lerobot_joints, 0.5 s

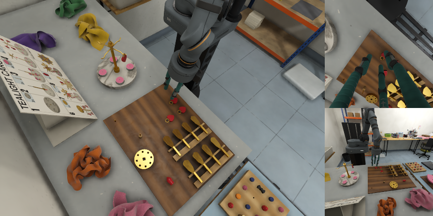R joints -77 53 24 127 -22 35 -53, 374 246 80, 4 -10 -99, -98 18 -6, 46. Torso joints 713. Base. Camera 710 487 700, -35 -29 -89, -75 66 8
{"j1.pos": -77.3, "j2.pos": 52.5, "j3.pos": 23.9, "j4.pos": 126.5, "j5.pos": -21.7, "j6.pos": 35.2, "j7.pos": -52.7, "grip.pos": 36, "t1.pos": 713.0, "forward.pos": 0.0, "left.pos": 0.0, "turn_left.pos": 0.0}

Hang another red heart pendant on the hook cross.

{"j1.pos": -77.4, "j2.pos": 55.1, "j3.pos": 29.4, "j4.pos": 127.5, "j5.pos": -6.4, "j6.pos": 26.7, "j7.pos": -71.6, "grip.pos": 36, "t1.pos": 713.7, "forward.pos": 0.0, "left.pos": 0.1, "turn_left.pos": 0.0}
